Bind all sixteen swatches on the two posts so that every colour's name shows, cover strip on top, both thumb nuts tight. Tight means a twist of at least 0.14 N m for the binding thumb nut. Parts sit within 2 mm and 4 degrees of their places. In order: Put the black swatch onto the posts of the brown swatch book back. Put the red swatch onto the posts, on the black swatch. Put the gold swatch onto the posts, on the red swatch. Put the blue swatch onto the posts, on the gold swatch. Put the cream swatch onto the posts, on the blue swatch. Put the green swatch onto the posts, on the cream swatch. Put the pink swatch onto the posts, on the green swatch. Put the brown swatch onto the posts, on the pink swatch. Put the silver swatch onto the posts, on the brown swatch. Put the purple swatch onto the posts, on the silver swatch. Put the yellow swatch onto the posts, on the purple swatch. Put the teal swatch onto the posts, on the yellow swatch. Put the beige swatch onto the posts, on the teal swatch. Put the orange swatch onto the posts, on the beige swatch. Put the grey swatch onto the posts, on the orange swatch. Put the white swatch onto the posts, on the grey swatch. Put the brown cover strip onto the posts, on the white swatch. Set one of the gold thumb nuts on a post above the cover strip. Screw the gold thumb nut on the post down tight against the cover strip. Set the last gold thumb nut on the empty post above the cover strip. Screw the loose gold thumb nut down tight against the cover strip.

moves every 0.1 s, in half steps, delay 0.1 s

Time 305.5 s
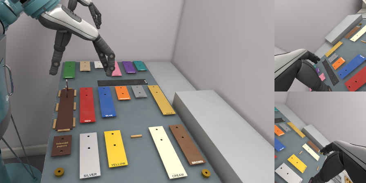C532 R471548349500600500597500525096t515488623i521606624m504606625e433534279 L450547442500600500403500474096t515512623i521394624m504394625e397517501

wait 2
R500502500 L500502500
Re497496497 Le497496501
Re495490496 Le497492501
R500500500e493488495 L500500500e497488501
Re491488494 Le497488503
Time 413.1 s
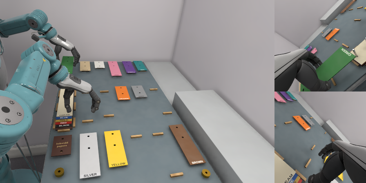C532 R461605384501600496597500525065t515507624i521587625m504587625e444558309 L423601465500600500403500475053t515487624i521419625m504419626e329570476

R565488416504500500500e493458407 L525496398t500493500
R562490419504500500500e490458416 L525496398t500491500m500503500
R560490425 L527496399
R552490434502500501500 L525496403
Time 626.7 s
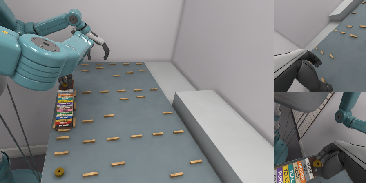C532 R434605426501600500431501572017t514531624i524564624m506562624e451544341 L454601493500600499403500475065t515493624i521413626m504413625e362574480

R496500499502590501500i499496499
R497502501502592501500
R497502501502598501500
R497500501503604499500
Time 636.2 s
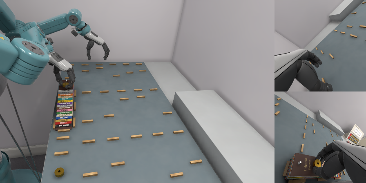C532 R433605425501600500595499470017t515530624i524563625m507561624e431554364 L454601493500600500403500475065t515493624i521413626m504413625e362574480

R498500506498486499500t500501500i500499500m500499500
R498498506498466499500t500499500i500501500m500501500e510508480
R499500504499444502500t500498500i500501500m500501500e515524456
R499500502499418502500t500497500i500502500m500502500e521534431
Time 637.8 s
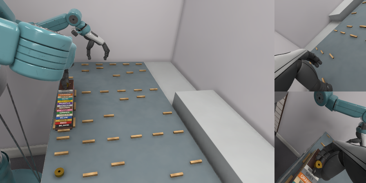C532 R433605426501600500466500594024t515527624i524567625m506566624e457534337 L454601493500600500403500475065t515493624i521413626m504413625e362574480

R502498501500430500500e475550527
R498500499500418500500
R500502500498402499500
R501500503498392499500t500499501m500501500
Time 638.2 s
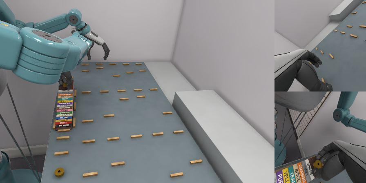C532 R433605426501600500423501564026t515527624i524568625m506567625e452540344 L454601493500600500403500475065t515493624i521413626m504413625e362574480

R499500502498392499500
R498498499500422500500
R498498499498466499500
hold
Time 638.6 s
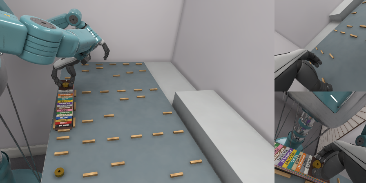C532 R433605426499600501400499498028t515525625i524568625m506568625e442539364 L454601493500600500403500475065t515493624i521413626m504413625e362574480

hold
hold
hold
R502502501t500505500i500496500m500497500
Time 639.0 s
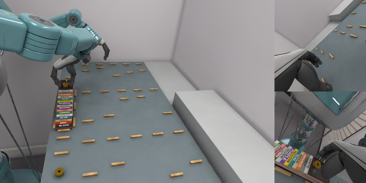C532 R433605426500600500400500495028t515525625i524568625m506568625e441539366 L454601493500600500403500475065t515493624i521413626m504413625e362574480

Ri500495500m500496500
R500500500500502500500m500496501
R500500500500504500500t500502499i500499500m500501500
R500500500500512500500t501506498i499499499m500500499
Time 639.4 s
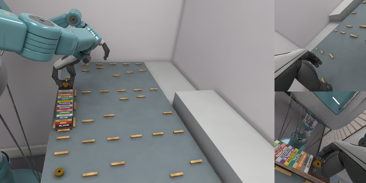C532 R433605426500600500400500496021t515529625i524564626m506564625e441539366 L454601493500600500403500475065t515493624i521413626m504413625e362574480

R498500499500522500500
R498500499502542501500t501506499i500498500m500498500
R499500497502564501500i500498500e541508428
R499500497500584500500t501506499i500497500m500499500e540516410
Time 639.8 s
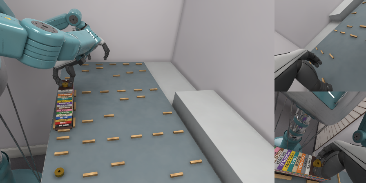C532 R433605426501600500402500520019t514530624i524564625m506564625e445540360 L454601493500600499403500475065t515493624i521413626m504413625e362574480

R499500497500598500500t502507498i499497499m500499499
R500500500502600501500t503508498i499496499m500498499
R498500499502594501500t503509497i499495498e512522425
R496500499502590501500t503509498e494542438
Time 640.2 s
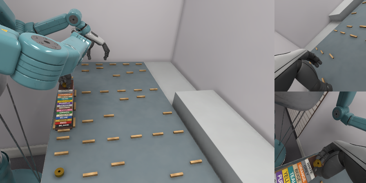C532 R433605426501600499437501578017t514531624i523564625m506563624e452542342 L454601493500600499403500475065t515493624i521413626m504413625e362574480

R496500500502590501500t503510498m500497500
R496500500502592501500m500497499
R497500501503598499500t504510498e458564486
R499500504503604499500
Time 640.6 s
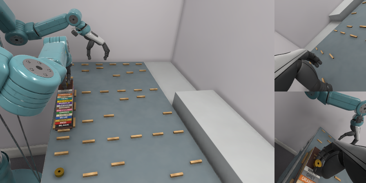C532 R433605425500600499499501600017t513531624i523563625m507562624e450551332 L454601493500600500403500475065t515493624i521413626m504413625e362574480

R499500504503606499500
R499500504501606498500t504509497m500499499
R497500503501608498500e435542567
R496500505501608498500e447518580
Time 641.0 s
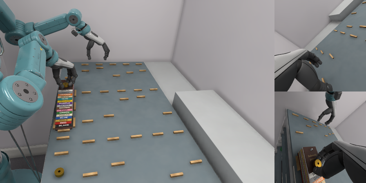C532 R433606425500600500569500572017t514531624i523563625m507563624e437565336 L454601493500600500403500475065t515493624i521413626m504413625e362574480

R496498505501606498500e453500587
R498498506501598498500e454494583
R498498506499576497500e465490568
R498498506498558499500t505510498m499497500e488474558
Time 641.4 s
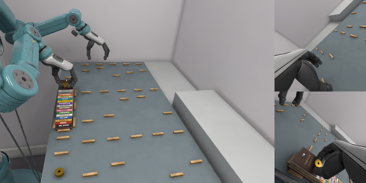C532 R433606426500600500600500507017t513531624i523564625m507563624e427567352 L454601493500600500403500475065t515493624i521413626m504413625e362574480

R497498507500550500500e534430561
R500498504501546498500e546414559
R501498503498530499500
R501496503e505480515
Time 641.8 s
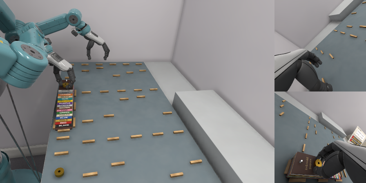C532 R433606426501600500596499472017t514532624i523564625m506563625e430556363 L454601493500600500403500475065t515493624i521413626m504413625e362574480

Re504492506
hold
hold
R500500500
hold
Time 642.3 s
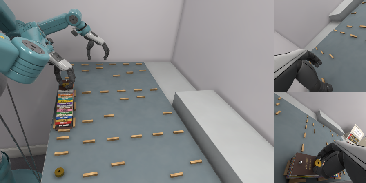C532 R432606426500600500595500470017t514532624i523565625m506563625e431554365 L454601493500600500403500475065t515493624i521413626m504413625e363574480

hold
hold
R500500500
hold
hold
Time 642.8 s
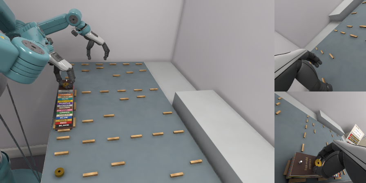C532 R432606426500600499595499470017t515532624i524565625m506563625e431554365 L454601493500600500403500475065t515493624i521413626m504413625e363574480

hold
R501500503500496500500t502508498
R500498504500488500500t501503499i500497499m500499499
R500498504500466500500t500499500i500501500m500501500e511510477
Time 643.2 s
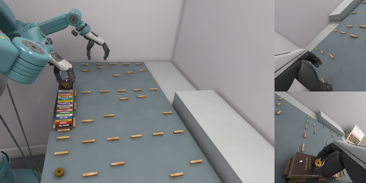C532 R432606426500600499596499472017t515532624i524565625m506563625e431554365 L454601493500600500403500475065t515493624i521413626m504413625e363574480

R500498504500444500500i500501500e516524455
R499500502500420500500t500499500i500502500m500502500e521534431
R500500500500400500500t500498500i500502500m500502500e526534411
R501500498500392500500t500497500i500503500m500503500e529526404
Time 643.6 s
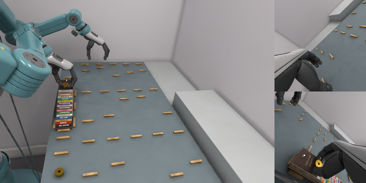C532 R432606426500600499598500520021t515530624i524567625m505566625e435558356 L454601493500600499403500475065t515493624i521413626m504413625e363574480

R501502498500392500500i500501500
R501502498500392500500m500501500
R501500498500392500500t500498500
R501500498499392502500t500498500m501501500
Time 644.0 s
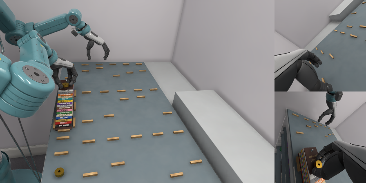C532 R432606426502600500554500584025t515528624i524568625m505568625e444558338 L454601493500600499403500475065t515493624i521413626m504413625e362574480

R501502498499394504500t500498500e554416483
R503500499499406502500
R504500500499420502500
R504500500499428502500
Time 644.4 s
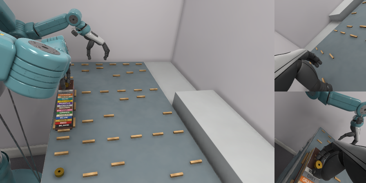C532 R432606426502600500483500599028t515526624i524568625m506569625e454542334 L454601493500600500403500475065t515493624i521413626m504413625e362574480

R506500502499430502500
R504500501497428501500e487512534
R502500501497422501500e475536542
R499500502500408500500
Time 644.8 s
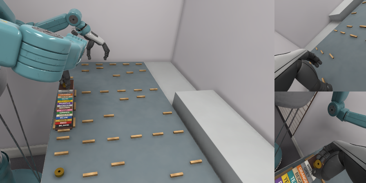C532 R433606426501600500435501576028t515525624i524568625m506569625e455537340 L454601493500600500403500475065t515493624i521413626m504413625e362574480

R497500501500396500500
R499500502500392500500
R499500502498402499500
R500498500498440499500
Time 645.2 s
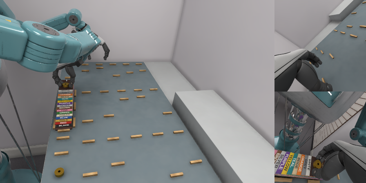C532 R433606426500600501401499512028t515525624i524568625m506569625e447541357 L454601493500600500403500475065t515493624i521413626m504413625e363574480

R501498498499478497500
R503500497499496497500
hold
hold
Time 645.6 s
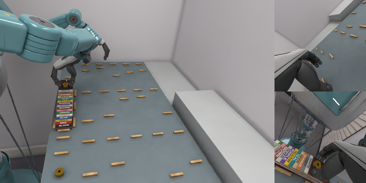C532 R433605426500600500400500495028t515525624i524568625m506569625e441539365 L454601493500600500403500475065t515493624i521413626m504413625e363574480

R499502502t500503500i500498500m500497500
R500502500t500505500i500496500m500495500
R500502500500502500500i500496500
R500500500500506500500t501500500i500501500m500501500
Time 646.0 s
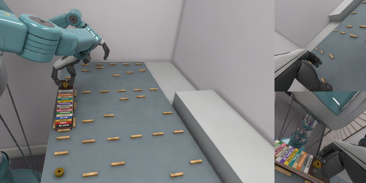C532 R433605426500600500400500495022t515528624i524565625m506565625e441539366 L454601493500600500403500475065t515493624i521413626m504413625e363574480

R500500500500512500500t501503499i500500499m500500499
R500500500500520500500t501507498i500498499m500498499
R500500500500542500500t501509498i499496500m500496499
R501500498500564500500i499497500
